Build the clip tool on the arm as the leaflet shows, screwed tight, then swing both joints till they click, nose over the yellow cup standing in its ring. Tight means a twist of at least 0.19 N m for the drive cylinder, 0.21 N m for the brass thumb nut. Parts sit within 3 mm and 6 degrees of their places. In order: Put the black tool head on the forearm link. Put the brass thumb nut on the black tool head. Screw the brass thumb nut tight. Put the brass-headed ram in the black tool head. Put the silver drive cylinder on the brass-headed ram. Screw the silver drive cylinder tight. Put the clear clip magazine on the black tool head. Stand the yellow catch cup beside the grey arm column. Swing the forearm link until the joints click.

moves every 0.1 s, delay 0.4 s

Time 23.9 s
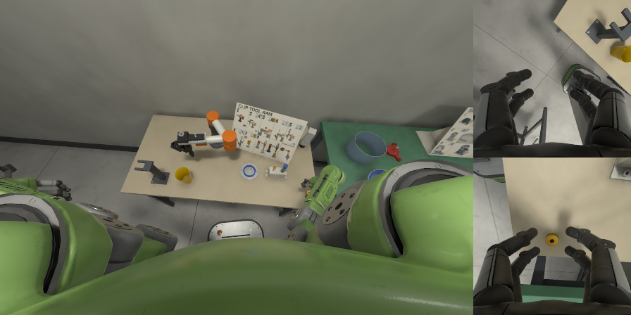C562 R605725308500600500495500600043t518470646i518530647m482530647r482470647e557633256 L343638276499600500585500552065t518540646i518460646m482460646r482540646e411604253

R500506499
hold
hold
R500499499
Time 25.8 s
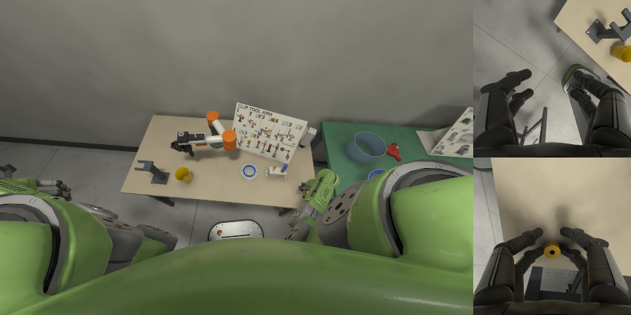C562 R605734308501600500491500600024t518479646i518520647m482521647r482479647e559635258 L343638276499600500585500552065t518540646i518460646m482460646r482540646e411604252

Rt500505500i500494500
Rt500505500i500494500
Rt500505500i500494500
Rt500505500
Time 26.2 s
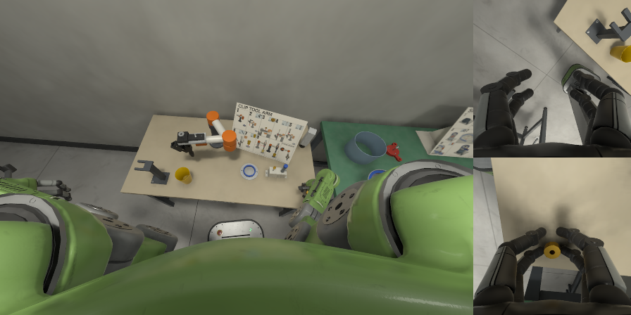C562 R605734308501600500491500600013t518485647i518513647m482521647r482479647e559635258 L343638276499600500585500552065t518540646i518460646m482460646r482540646e411604252

Rt500501500i500498499m500497499
Rt500503498i500493497m500492498r500506499
Ri500494497m500493498
hold
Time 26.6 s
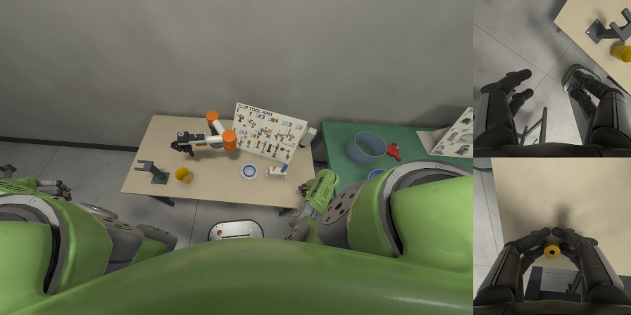C562 R605734308501600500491500600000t518491647i518507647m482521647r482479647e559635258 L343638276499600500585500552065t518540646i518460646m482460646r482540646e411604252

hold
hold
Rr500505498
hold
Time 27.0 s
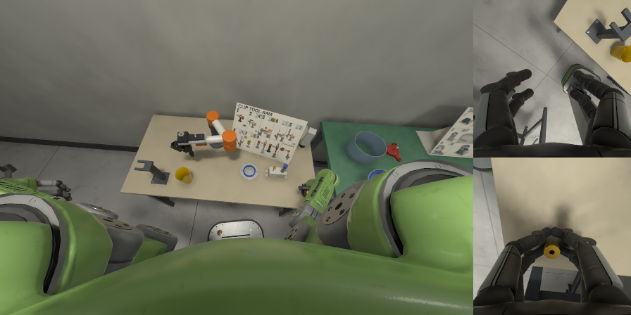C562 R605734308501600500491500600000t518492646i518505647m482520647r482479647e559635258 L343638276499600500585500552065t518540646i518460646m482460646r482540646e411604252

hold
hold
Rt500502499i500496498
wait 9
Ri500497498
hold
hold
Rt500502499
hold
hold
hold
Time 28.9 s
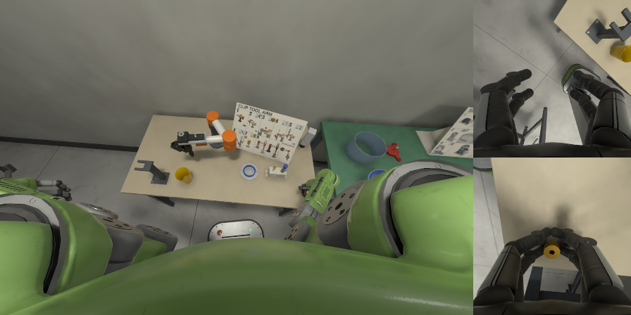C562 R605734308501600500491500600000t518492646i518505646m482520647r482479646e559635258 L343638276499600500585500552065t518540646i518460646m482460646r482540646e411604252

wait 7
R501498499
R501495499
R500491499
R500487499
R500485499
R501484500
R500486499
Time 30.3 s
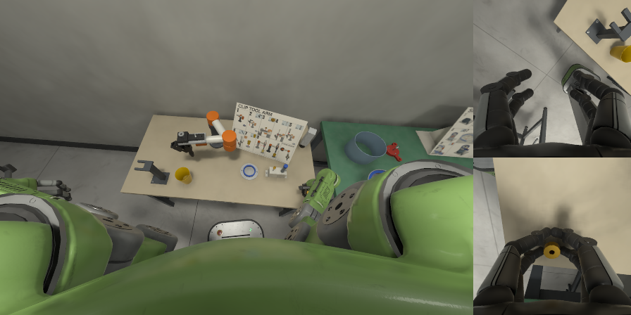C562 R605733308501600500491500600000t518492646i518505646m482520647r482479646e558635258 L343638276499600500585500552065t518540646i518460646m482460646r482540646e411604252

R500489499
R501493500
hold
hold
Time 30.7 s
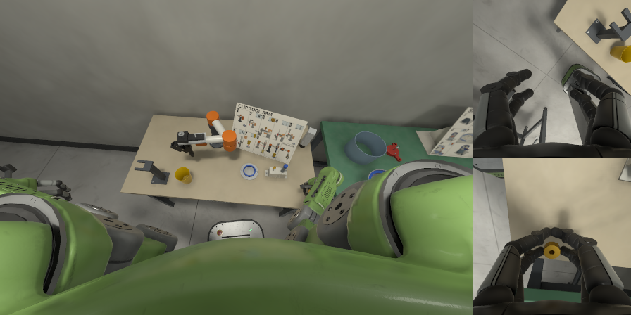C562 R605727308501600500491500600000t518492646i518505646m482520647r482479646e557634256 L343638276499600500585500552065t518540646i518460646m482460646r482540646e411604253

hold
hold
Ri500496498
hold
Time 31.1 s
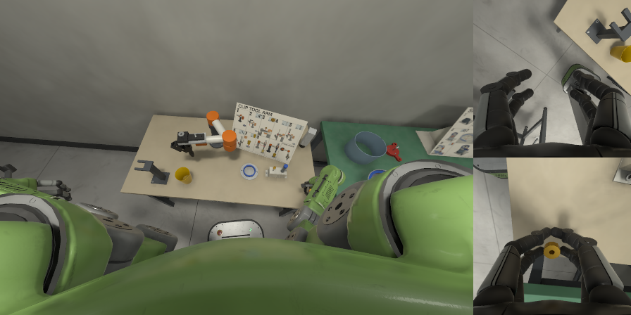C562 R605724308501600500491500600000t518492646i518505646m482520647r482479646e556633255 L343638276499600500585500552065t518540646i518460646m482460646r482540646e411604252

hold
hold
hold
hold
hold
hold
R500499499
hold
hold
hold
R501500499
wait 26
R497494506500495500500
R494487514500489500500
R490480522500482500500
R487475528500477501500
R484469536500473501500
R483465540500469501500
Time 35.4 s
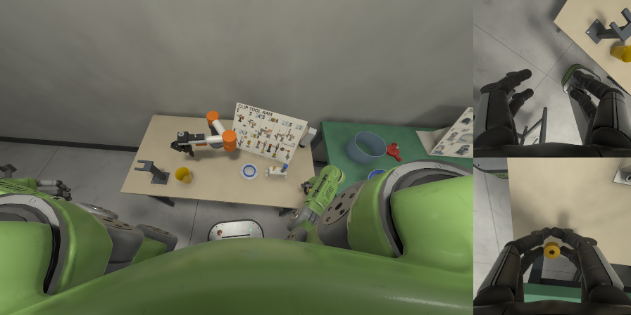C562 R604724309501600500489500599000t518492646i518505646m482520647r482479646e556633256 L343638276499600500585500552065t518540646i518460646m482460646r482540646e411604252

R480464542500467501500
R478465542500467501500
R475466540500467501500
R472467539500466501500
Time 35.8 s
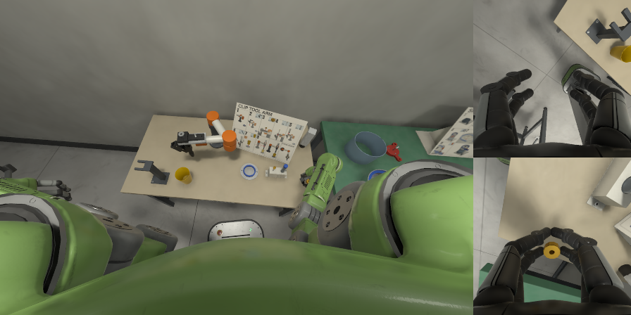C562 R599713321501600500458500591000t518492646i518505646m482520647r482479646e557630259 L343638276499600500585500552065t518540646i518460646m482460646r482540646e411604253

R468469538500466501500
R464471536500467501500
R461473534500467500500
R459475532500467501500
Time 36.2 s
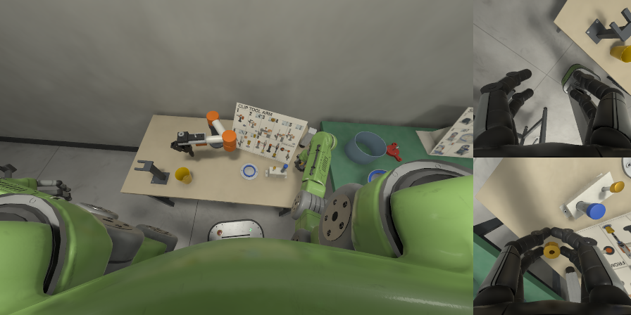C563 R589699338501600500421501561000t518492646i518505646m482520647r482479646e558626268 L343638276499600500585500552065t518540646i518460646m482460646r482540646e411604252

R456478530500468501500
R454479528500468501500
R452480526500468501500
R452480525501468501500
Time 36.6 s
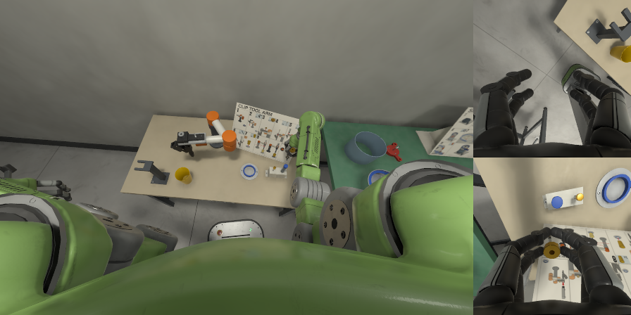C563 R574687353501600500401501517000t518492646i518505646m482520647r482479646e557622278 L343638275499600500585500552065t518540646i518460646m482460646r482540646e411604252

R451481524501468501500
R450481523500467501500
R449481522500467501500 L501499499
R449482520501467501500
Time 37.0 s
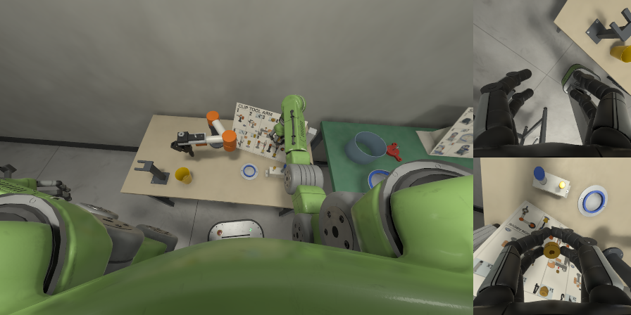C563 R555678366500600499405500470000t518492646i518505646m482520647r482479646e551617289 L343638275499600500585500552065t518540646i518460646m482460646r482540646e411604252

R449482518501467501500
R448482516501466501500
R447481512501465501500
R446480507501465500500
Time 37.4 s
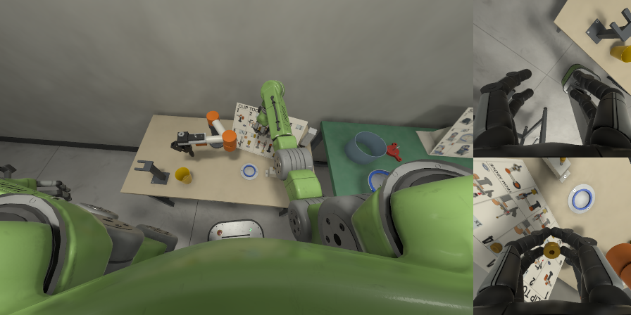C563 R533670376500600499430500429000t518492646i518505646m482520647r482479646e543611300 L343638275499600500585500552065t518540646i518460646m482460646r482540646e411604252

R447479500501464500500
R447478494500463501500
R449477487500464501500i500497499
R451477481501464501500
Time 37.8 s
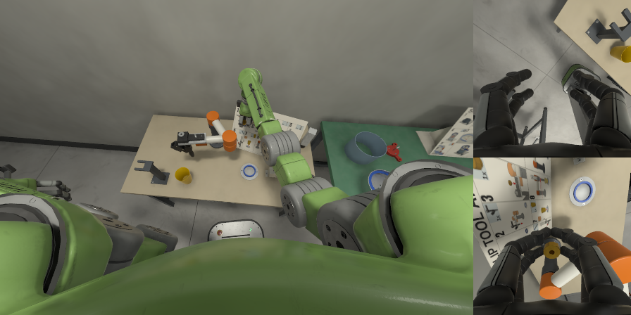C563 R514664382500600499466499406000t518492646i518505646m482520647r482479646e532603308 L343638275499600500585500552065t518540646i518460646m482460646r482540646e412604252

R453478474500465501500
R455477470500466501500e477496488
R457476467500467501500e478497487
R459478466500468500500
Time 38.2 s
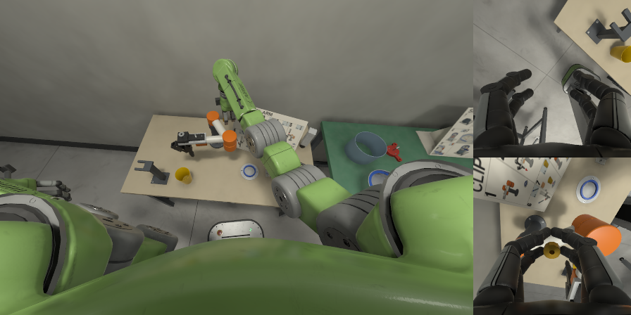C563 R488654381500600500525499403000t518492646i518505646m482520647r482479646e521596311 L343638275499600500585500552065t518540646i518460646m482460646r482540646e412604252

R461483469500470500500i500496498
R466491473499474500500
R480502483499484501500
R494510493499493501500
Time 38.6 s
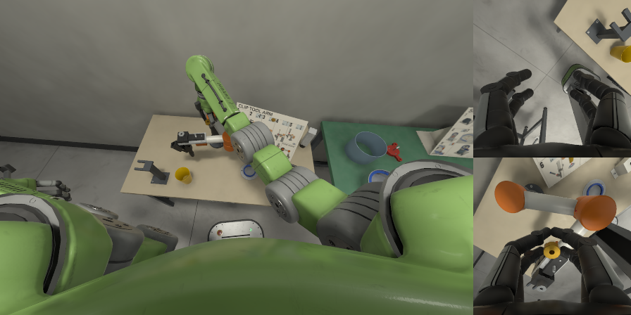C563 R468645369500600500569500428000t518492646i518505646m482520647r482479646e511594305 L343638275500600500585500552065t518540646i518460646m482460646r482540646e412604252

R501512498
R502508499
hold
hold
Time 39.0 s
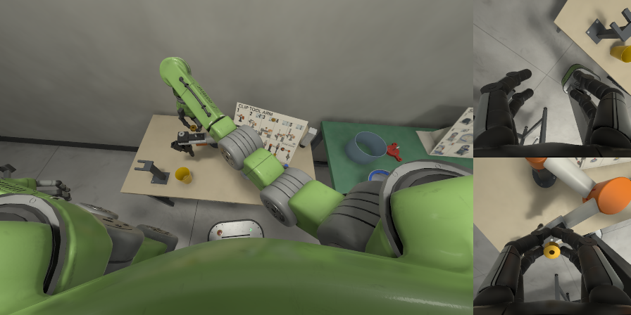C563 R455641359500600500590500457000t518492646i518505646m482520647r482479646e505593301 L343638275499600500585500552065t518540646i518460646m482460646r482540646e412604252

hold
hold
R502499499
hold
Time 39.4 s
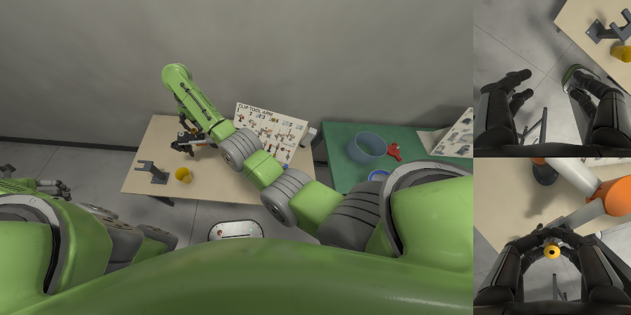C563 R454645359500600499591500458000t518492646i518505646m482520647r482479646e504595301 L343638275499600500585500552065t518540646i518460646m482460646r482540646e412604252

hold
hold
hold
hold
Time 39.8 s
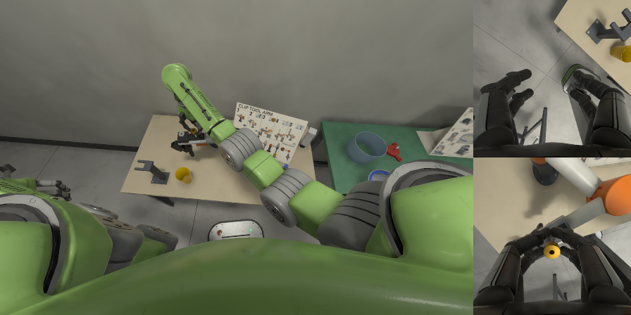C563 R454645359500600500591500458000t518492646i518505646m482520647r482479646e505595301 L343638275499600500585500552065t518540646i518460646m482460646r482540646e412604252

hold
R502498498
hold
hold
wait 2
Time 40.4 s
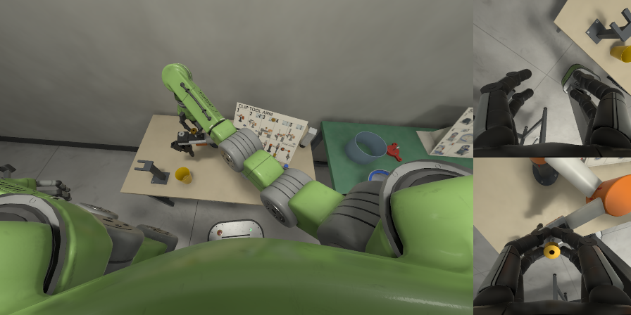C563 R454645359499600500591500458000t518492646i518505646m482520647r482479646e505595301 L343638275499600500585500552065t518540646i518460646m482460646r482540646e412604252

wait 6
R501501499501500500500
R501503499
R501504498
R501503499
hold
R502500499
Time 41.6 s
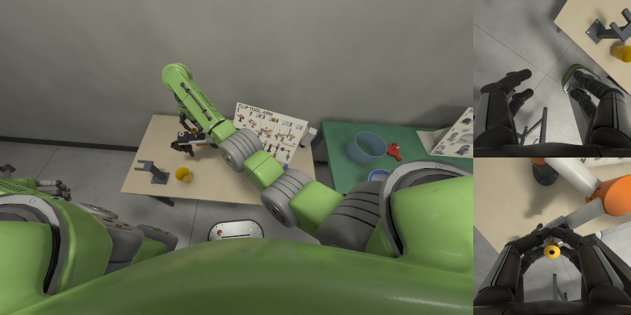C563 R454645359500600500591500458000t518492646i518505646m482520647r482479646e505595301 L343638275499600500585500552065t518540646i518460646m482460646r482540646e412604252

hold
hold
hold
hold
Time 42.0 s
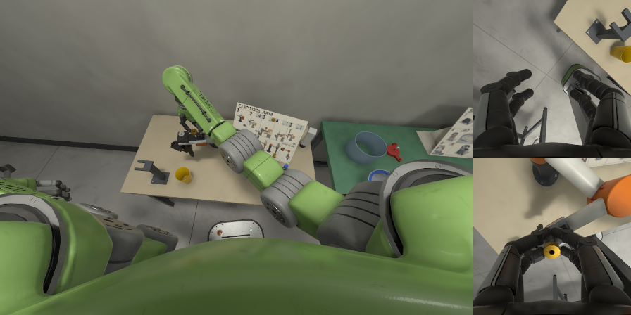C563 R454647359500600500591500458000t518492646i518505646m482520647r482479646e505596301 L343638275499600500585500552065t518540646i518460646m482460646r482540646e412604252

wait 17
R501500498
R501501498
R501502498
R502504499
R502505499
R502506498
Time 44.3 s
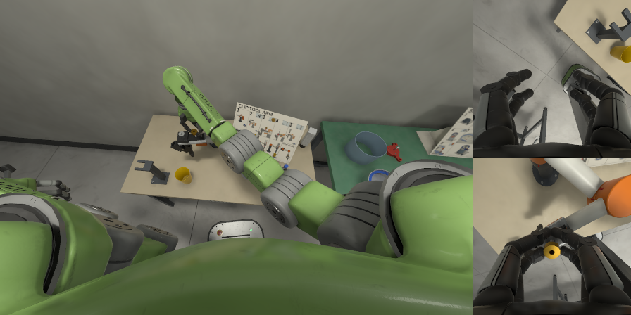C563 R454647359500600500591501458000t518492646i518505646m482520647r482479646e505596300 L343638275499600500585500552065t518540646i518460646m482460646r482540646e412604252

R501505498
R501504498
hold
hold
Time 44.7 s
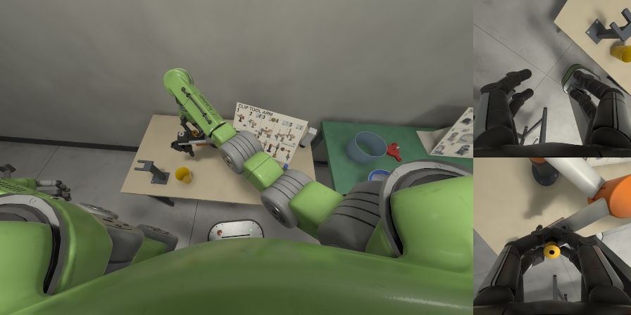C563 R454649359500600500591500458000t518492646i518505646m482520647r482479646e505597300 L343638275499600500585500552065t518540646i518460646m482460646r482540646e412604252

Rr500505499
hold
hold
hold
hold
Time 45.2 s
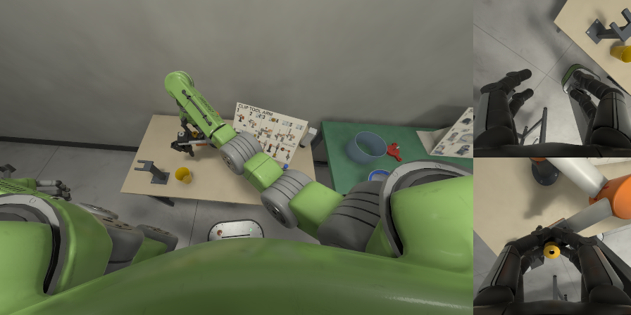C563 R454651359500600500591501458000t518492646i518505646m482520647r482479646e505598300 L343638275499600500585500552065t518540646i518460646m482460646r482540646e412604252

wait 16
Rt500501499i500497499
Rt500496500i500504500m500498499r500502499
Rt500487501i500514501m500503500r500498500
Rt500483501i500520501m500506500r500496500
Ri500517501r500496500
Rt500494500i500510500
hold
hold
hold
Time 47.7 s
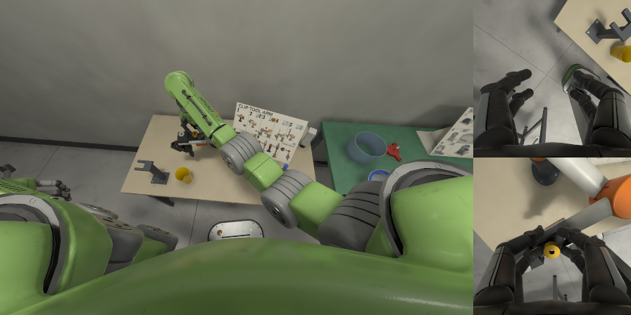C563 R454651359500600500591500458025t518478647i518519647m482523647r482477646e505598300 L343638275499600500585500552065t518540646i518460646m482460646r482540646e412604252

R501496499
R501494498
R499495494
R497497490
R496497490
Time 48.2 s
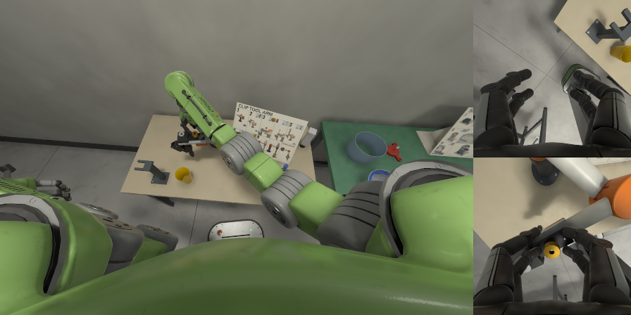C563 R454651359500600500591500458035t518475647i518525647m482526647r482474646e505598300 L343638275499600500585500552065t518540646i518460646m482460646r482540646e412604252

R497499492
R499500495499500500500
hold
hold
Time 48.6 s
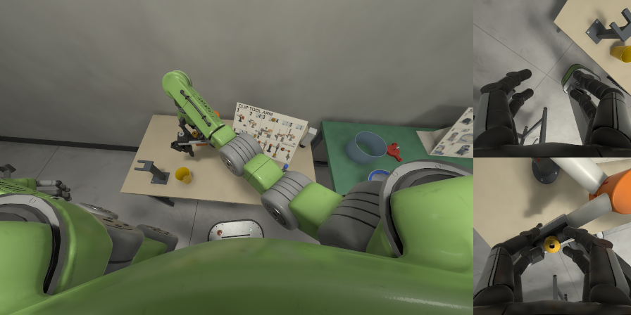C563 R453649356499600500591501458035t518475647i518526647m482526647r482474646e505598299 L343638275499600500585500552065t518540646i518460646m482460646r482540646e412604252

hold
hold
R502502498t500504500i500496500m500496500r500503501
R502504498t500506500i500495500m500495500r500504501
